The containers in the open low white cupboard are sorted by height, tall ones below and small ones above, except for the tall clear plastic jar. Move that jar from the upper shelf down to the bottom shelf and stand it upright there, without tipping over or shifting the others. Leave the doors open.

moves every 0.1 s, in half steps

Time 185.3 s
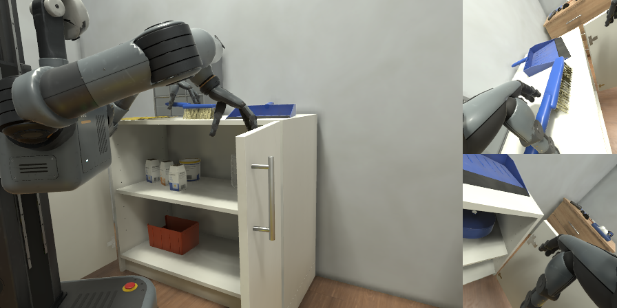C510 R499521475499600500600501510096t517487622i529606624m506607625r482607621e474479383 L448500578501600501400501490096t517513622i529394623m506393625r482393621e364518569

hold
R500494500 L500494500
R500482500e500482500 L500482500e500482500
R500466500e500466500 L500466500e500466500
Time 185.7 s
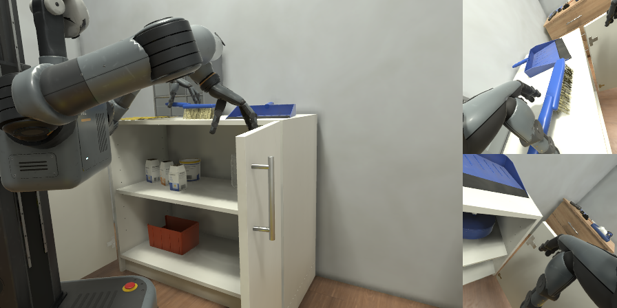C510 R499518476499600500600501510096t517487622i529606624m506607625r482607621e474477383 L448497579501600500400501490096t517513622i529394623m506393625r482393621e365517569

R499454498e500456500 L499452498e501456502
R499450498e498454501 L499448498e503454503
R500454500e500458500 L500456500e503458501
R500458500e501460502 L500460500e500460500
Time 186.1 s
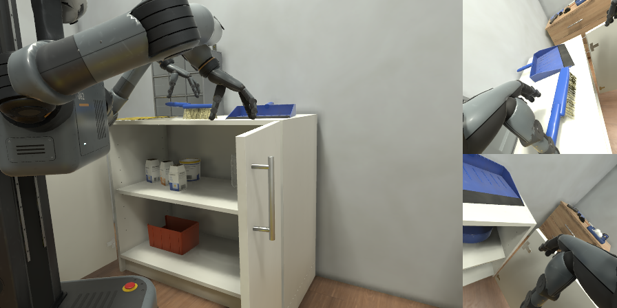C510 R499508475499600500600501510096t517487622i529606624m506607625r482607621e474468383 L448487578501600500400501490096t517513622i529394623m506393625r482393621e365507569

R500462500e500460500 L500460500e497460499
R500464500e500460500 L500462500e497460499
R500472500e502464499 L500472500e494468496
R500486500 L500488500
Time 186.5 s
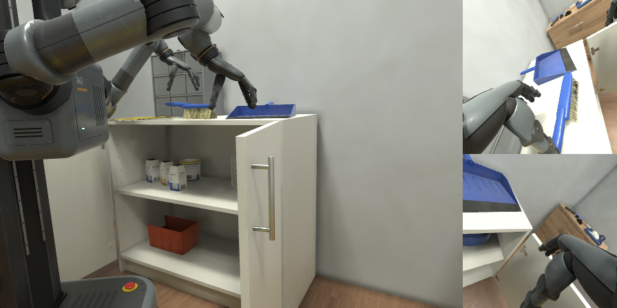C510 R499501475499600500600501510096t517487622i529606624m506607625r482607621e474459383 L448480578501600501400501490096t517513622i529394623m506393625r482393621e365499569

hold
hold
hold
hold
hold
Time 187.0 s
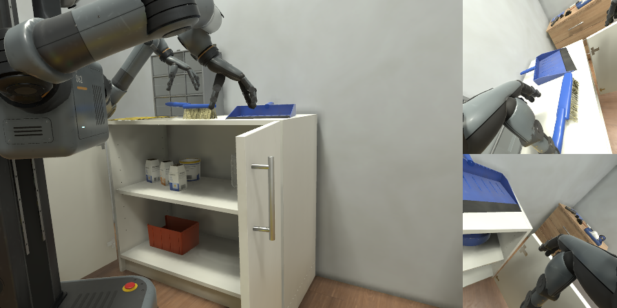C510 R499501475499600500600501510096t517487622i529606623m506607625r482607621e474459383 L448480579501600501400501490096t517513622i529394623m506393625r482393621e364498569

Lt500503499i500496498m500498499
Lt500511495i501486493m500492496r500495498
Lt500518490i502480487m500485491r499489494
Lt500519487i502481487m500484489r498481487
Lt500513490i502487488m500485488
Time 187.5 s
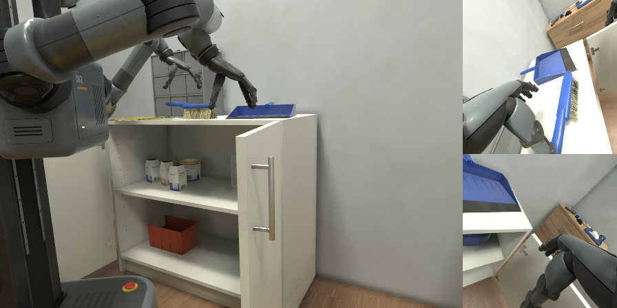C510 R499501475499600500600501510096t517487622i529606623m506607625r482607621e474459383 L448480579501600501400501490096t517529613i531377614m506379616r481382615e364498569

Lt500508493m500489491r499492493
Lr499493494
hold
L502498499t500497501i499504503m500504503r500502501
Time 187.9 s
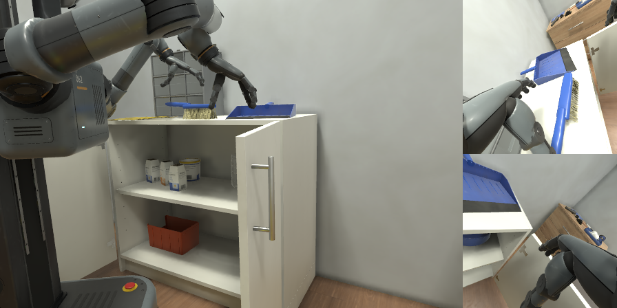C510 R499501475499600500600501510096t517487622i529606623m506607625r482607621e474459383 L448480579501600501400501490096t517537607i532370607m506369608r480370605e364498569

L508494494501498497500t500495503i499505504m500505504
L518486487501494497500i499506505m500505505r501506505
L537474479504490494500t500496505i499505504m500505504r500504504
L554464469505486491500t500496505i499505504m500505504r500504504
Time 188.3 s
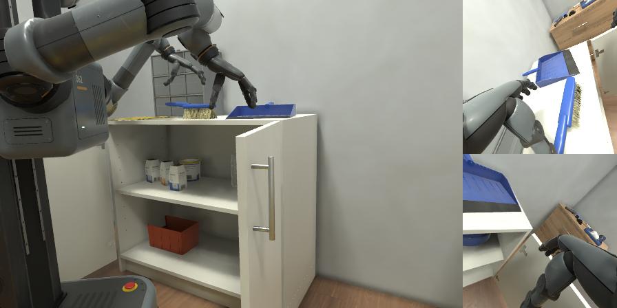C510 R499501475499600500600501510096t517487622i529606623m506607625r482607621e474459383 L451478577502600501401502487096t517532609i531376611m506374612r480375609e366495570

L569458462505482487500t500495505i499505504m500506504r501505504
L579454457504480485500i500499500m500501500
L583454456505480482500t500495503i500503501m500502500
L583454456504482480500t500502499i500502501m500501501
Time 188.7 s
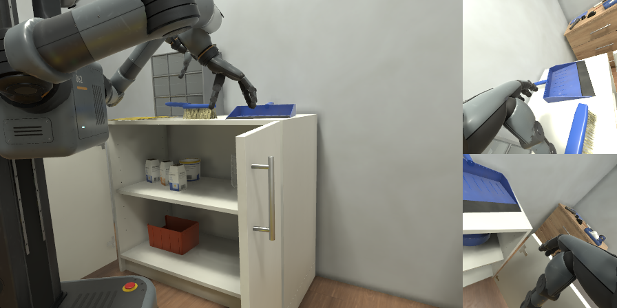C510 R499501475499600500600501510096t517487622i529606623m506607625r482607621e474459383 L469467568513599507405514473096t517526616i531379614m506379615r481381614e374483572

L585458455503484479500t500498501i500503502m500501501
L588462456503486477500t499491504i500507503m500503501
L588466458501488473500t500501500i500500501m500501501
L587472460499492470500t500498501i500501501m500501501
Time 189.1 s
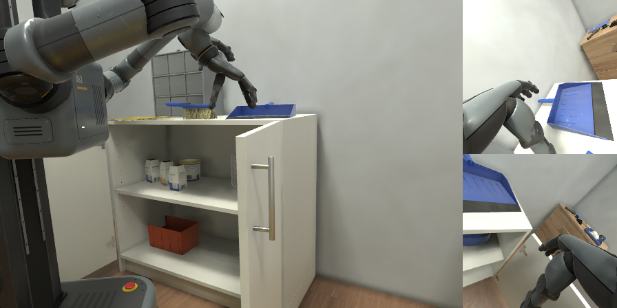C510 R499501475499600500600501510096t517487622i529606623m506607625r482607621e474459383 L486459559525596510411527464096t517522618i530385617m506381616r481381614e382469572

L584482462496496467500t500493503i500504502m500502501
L577492463495502465500t500498499i500502501m500503502r500503502
L563504460493506466500t500504497i500497498m500499500r500500499
L548516461491510467500r500499499
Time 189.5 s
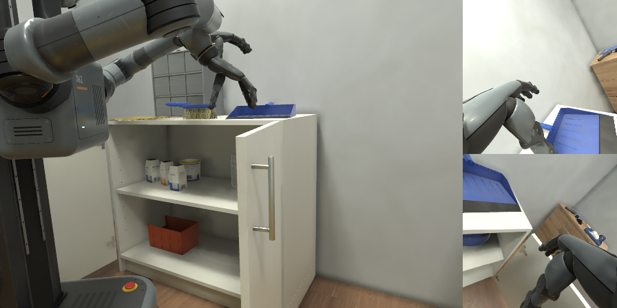C510 R499501475499600500600501510096t517487622i529606623m506607625r482607621e474459383 L506456549550587508421548462096t517520618i530385618m506383618r481383615e385463570

L530526460492514468500t500505498
L514534458492516473500e483526506
L503538459492516477500e476528506
L495540460493516479500e476534506
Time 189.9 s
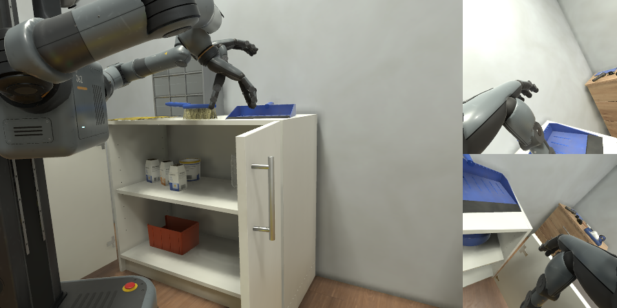C510 R499501475499600500600501510096t517487622i529606623m506607625r482607621e474459383 L511462540566575497429562467096t517525616i530382616m506381617r481381613e382468572

L488540464494516481500e476536504
L483540464494516483500e476540504
L482540464495516485500
L480540465494518487500
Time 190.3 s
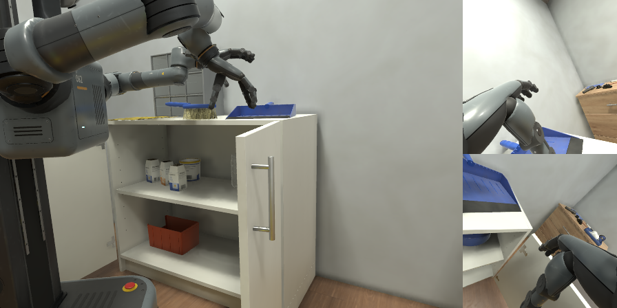C510 R499501475499600500600501510096t517487622i529606623m506607625r482607621e474459383 L508470532575565486434570472096t517525616i530382616m506381617r481381613e377476573

L475542465495518489500
L473546464496518486500
L469548461496518486500
L467552460494520487500
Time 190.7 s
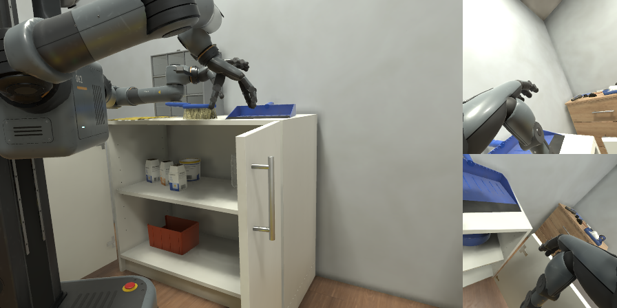C510 R499501475499600500600501510096t517487622i529606623m506607625r482607621e474459383 L503479525578558476437575478096t517525616i530382616m506381617r481381613e372491572

L463554457494520487500
L463558457494522487500
L460558456494522487500
L461560458495520489500
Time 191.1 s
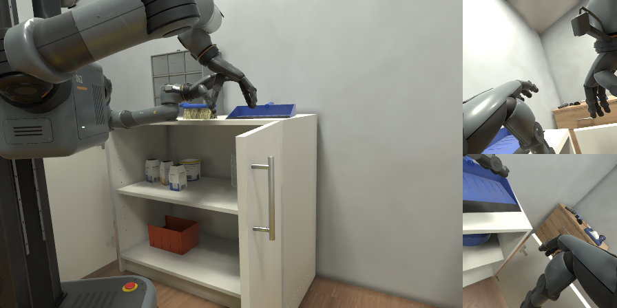C510 R499501475499600500600501510096t517487622i529606623m506607625r482607621e474459383 L494492514578548460443581485096t517525616i530382616m506381617r481381613e365515563

L459564459495520489500
L458568462492520488500
L457574464490518492500
L456578467488516492500
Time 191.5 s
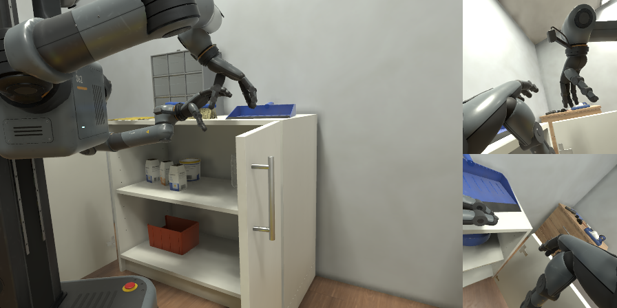C510 R499501475499600500600501510096t517487622i529606623m506607625r482607621e474459383 L485506504575539447448584488096t517525616i530382616m506381617r481381613e354533544

L457584473485512496500e447538392
L458590484482508499500
L463590497478500505500
L468586512476494511500
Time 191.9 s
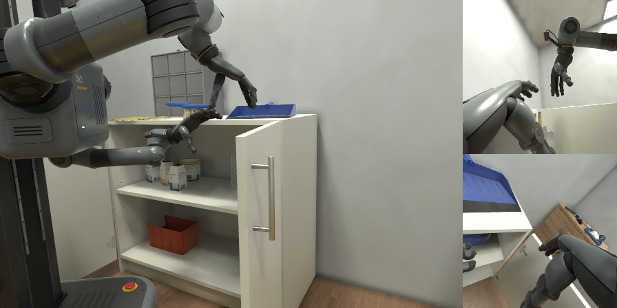C510 R499501475499600500600501510096t517487622i529606623m506607625r482607621e474459383 L476524500573530439448583479096t517525616i530382616m506381617r481381613e343539521

L477576526474488516500
L484568538475484518500
L490558551476480520500
L493550558476478520500
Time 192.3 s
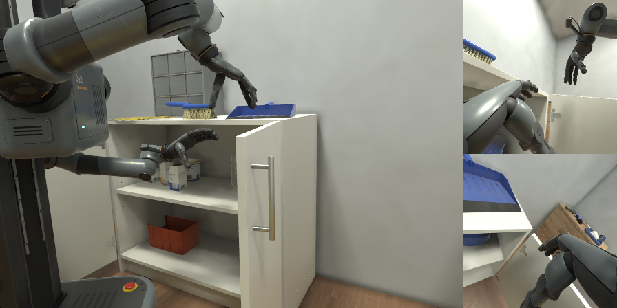C510 R499501475499600500600501510096t517487622i529606623m506607625r482607621e474459383 L473539508577528442443570458096t517525616i530382616m506381617r481381613e338537510

L497542565478476519500
L499538571478476519500
L502534576480476518500
L504530582480474518500
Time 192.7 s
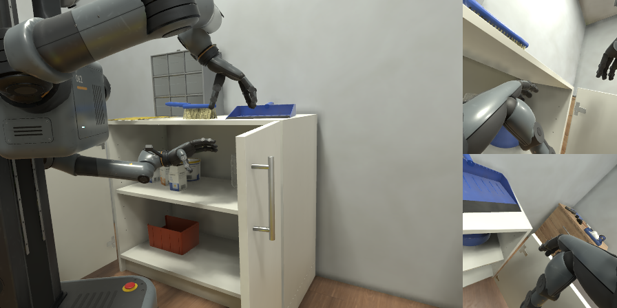C510 R499501475499600500600501510096t517487622i529606623m506607625r482607621e474459383 L472548523582530451443554438096t517525616i530382616m506381617r481381613e337537506

L506526585481472517500
L507524589482472519500
L508524591482472519500
L509522593483472516500
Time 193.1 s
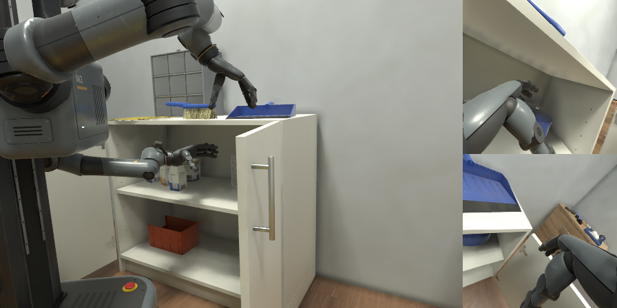C510 R499501475499600500600501510096t517487622i529606623m506607625r482607621e474459383 L474553543586535463452536420096t517525616i530382616m506381617r481381613e340539508

L509522593483470516500
L511522592483470516500
L513524591485470516500e539526513
L513524591486468513500e544528511
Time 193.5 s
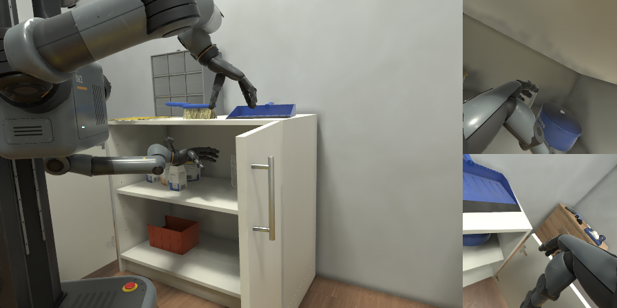C510 R499501475499600500600501510096t517487622i529606623m506607625r482607621e474459383 L476559563588541477467520408096t517525616i530382616m506381617r481381613e346544511

L511526587488468512500e552530507
L512526585488468512500e557530505
L512524580488468512500e561528503
L512524576490470511500e558522511
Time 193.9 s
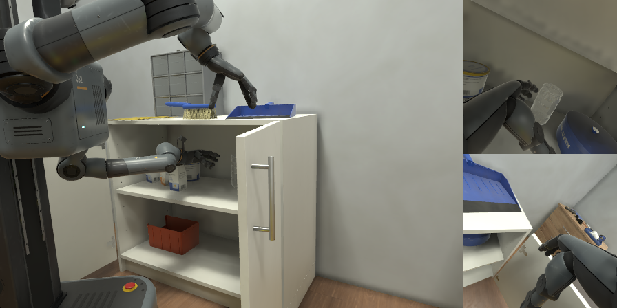C510 R499501475499600500600501510096t517487622i529606623m506607625r482607621e474459383 L478565582588547494488508401096t517525616i530382616m506381617r481381613e358549513

L512524569491472509500e552518518
L513522567493472508500e553516515
L511518559494476507500
L508516547496480506500
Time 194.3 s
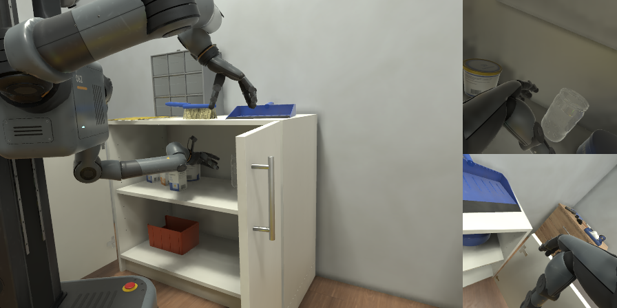C510 R499501475499600500600501510096t517487622i529606623m506607625r482607621e474459383 L480570597585552507507502400096t517525616i530382616m506381617r481381613e369553517

L504512533497484503500
L505506520499490503500
L502502510
L501500502
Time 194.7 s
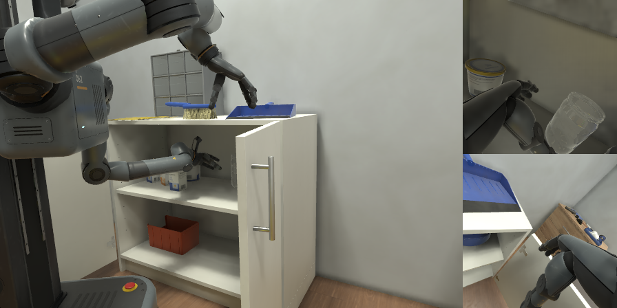C510 R499501475499600500600501510096t517487622i529606623m506607625r482607621e474459383 L481572602583554513515500401096t517525616i530382616m506381617r481381613e375554517

L500500500500500500500
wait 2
L506498499
L513500501
L524500504499498498500e516500515
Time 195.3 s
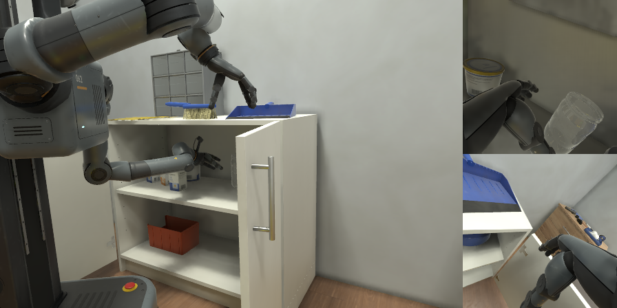C510 R499501475499600500600501510096t517487622i529606623m506607625r482607621e474459383 L483572602583554513515500401096t517525616i530382616m506381617r481381613e376554517

L534502507e525500517
L543500507501498497500e540504510
L548502509501498497500e550504504
R500500500 L552502507501498497500e553502505
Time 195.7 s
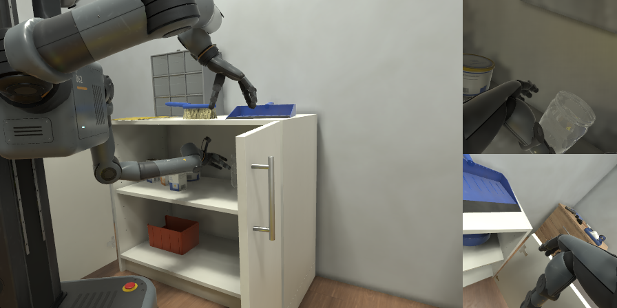C510 R499501475499600500600501510096t517487622i529606623m506607625r482607621e474459383 L493572604584552514517500401096t517525616i530382616m506381617r481381613e384555520

L552502507501498497500t500497501i500501501m500503502r500502502e547498512
L545502508501498497500t500491504i499507505m500508505r501508505e541496512
L536500508501498497500t500488506i499511507m500512507r501512507e536496508
L527500505t500490505i499512507m500512505r501512506e528498503
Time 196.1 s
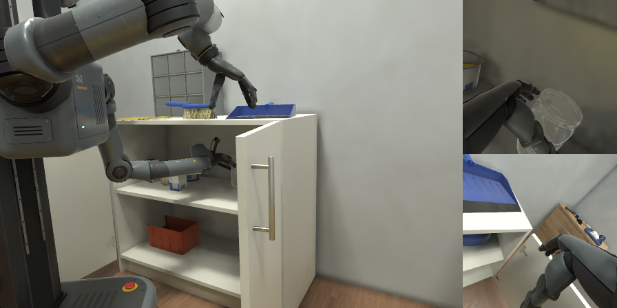C510 R499501475499600500600501510096t517487622i529606623m506607625r482607621e474459383 L502573606585550516518500402096t517516621i530390621m506390623r482390619e393554522

L517500503500498500500t500496502i499513505m500512503r501511503e519500502
Lt500496502i499512503m500511501r501511501
Lt500492502i499508501m500511500r501512500
L500498500t500488502i500504500m500505500r500505500
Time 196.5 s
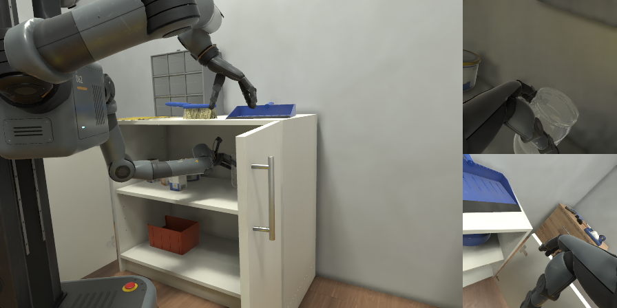C510 R499501475499600500600501510096t517487622i529606623m506607625r482607621e474459383 L504573606585550516519500402088t517509623i528403625m506405625r483405621e396554522

Lt500487501i500503499m500505500r500505500
Lt500502500i500497500m500495500r500501500
Lt500511495i501493499m500492500r499494500
Lt500508497i500497501m500494501
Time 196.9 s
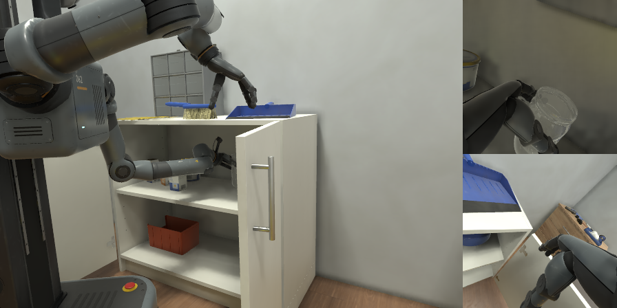C510 R499501475499600500600501510096t517487622i529606623m506607625r482607621e474459383 L504573606585550516519500402096t517511622i529398624m506399625r483402621e396554522

Lt500488503i499511501m500509500r500499500
Lr501509500
Lt500503499i500503499m500501499r500504500
Lt500501500i500497500m500499500r500505500
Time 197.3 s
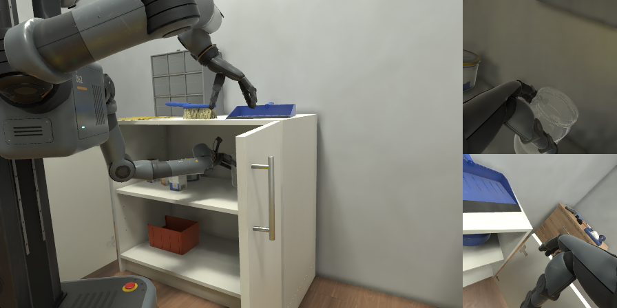C510 R499501475499600500600501510096t517487622i529606623m506607625r482607621e474459383 L504573606585550516519500402086t516507623i528405625m506405625r483406621e396554522

Lt500496501i500500501m500501500
Lt501489502i500504501m500505500r500504500
Lt500488502i500506501
Lm500504500
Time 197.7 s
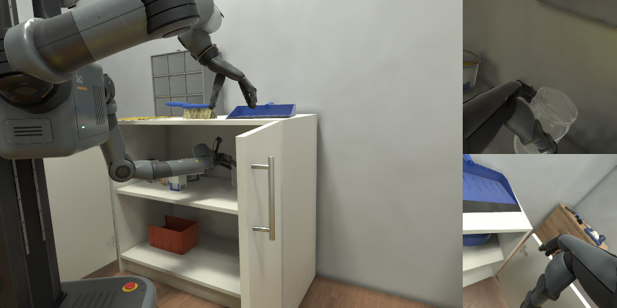C510 R499501475499600500600501510096t517487622i529606623m506607625r482607621e474459383 L504573606585550516519500402082t516503624i528404625m506406625r484410621e396554522

Li500506501
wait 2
L498494496
L496488491500502500500
L491482484500506500500
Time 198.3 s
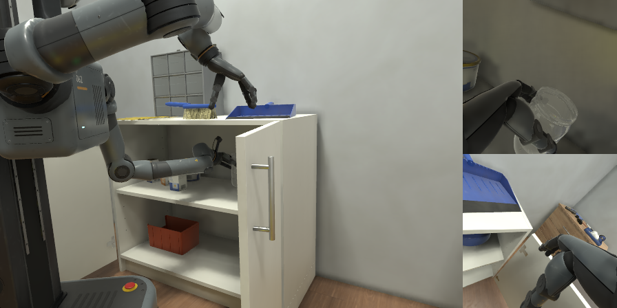C510 R499501476499600500600501510096t517487622i529606623m506607625r482607621e474459383 L503571605585550516518500402081t516503624i528404626m506406625r484410621e395554522

L486480478500508500500
L484480470499510498500
L483484468499510498500
L487490475500508500500
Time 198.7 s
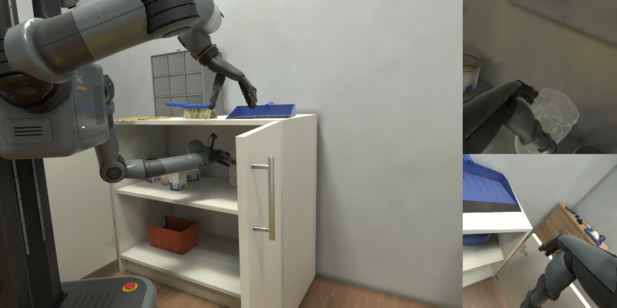C510 R499501475499600500600501510096t517487622i529606623m506607625r482607621e474459383 L500567599586550510512500401079t516502625i528405626m506407625r484410621e387554522

L493496484500506500500t502493501i500505500
L497498493500504500500m500503500
hold
Lt501493501
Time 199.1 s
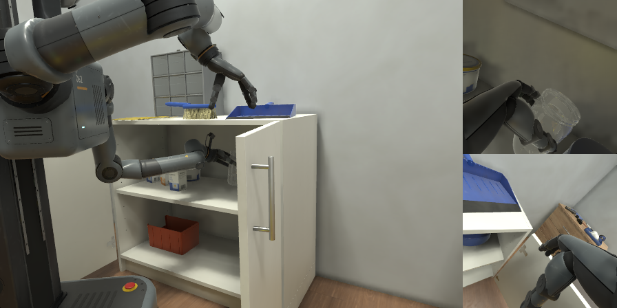C510 R499501475499600500600501510096t517487622i529606623m506607625r482607621e474459383 L499567597586550508509500400078t517502625i528406625m506408625r484410621e385554522

Lm500503500r500501500
hold
hold
hold
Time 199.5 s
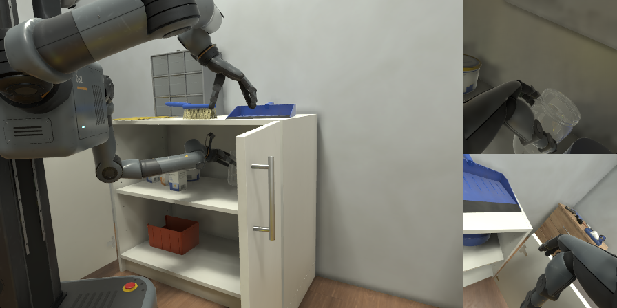C510 R499501475499600500600501510096t517487622i529606623m506607625r482607621e474459383 L499567597586550508509500400078t517502625i528406625m506408625r484411621e385554522

hold
hold
L496498491500504500500
L489500481500508500500
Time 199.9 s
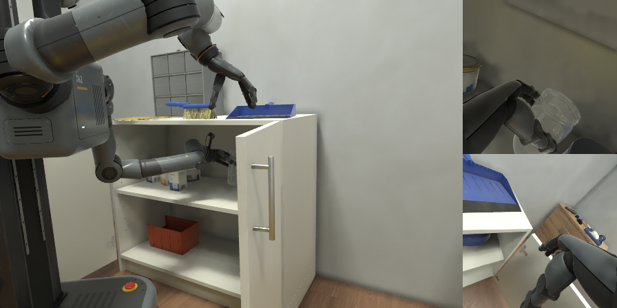C510 R499501475499600500600501510096t517487622i529606623m506607625r482607621e474459383 L499567597586550507508500400078t517502625i528406625m506408625r484411621e384554522

L481500467501512497500
L473500455501518497500
L466502441499522498500t499493501i500505501e426484505
L463500433499526498500
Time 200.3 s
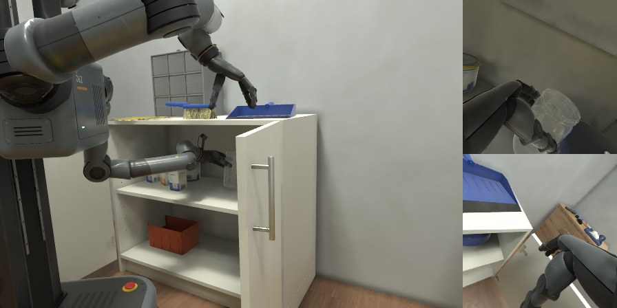C510 R499501475499600500600501510096t517487622i529606623m506607625r482607621e474459383 L493567587587549496496500400078t517502625i528406625m506408625r484411621e372552522

L461500430498526496500
L461498430498526496500
L461498430498526496500
L460496430498526496500
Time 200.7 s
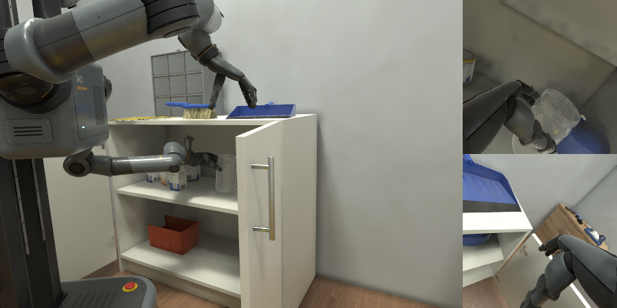C510 R499501475499600500600501510096t517487622i529606623m506607625r482607621e474459383 L485566571586547480477500403078t515502624i528407626m506408625r484411621e356547522

L461494430499524498500t502493501i500504500
L461492430499524498500
L461492430498522496500
L461494430498522496500
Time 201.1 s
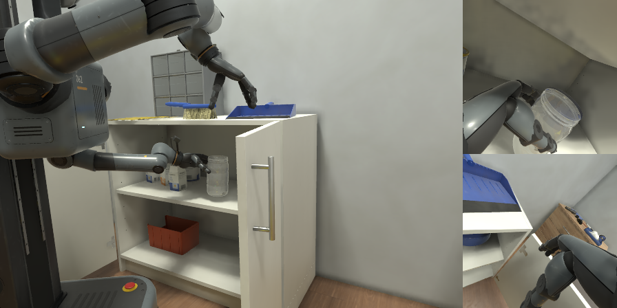C510 R499501475499600500600501510096t517487622i529606623m506607625r482607621e474459383 L477565555582545465461500408078t516502624i528406625m506408625r484411621e343538522

L461494430498522496500
L461498430498522496500
L461506428497522497500
L461514428497522497500
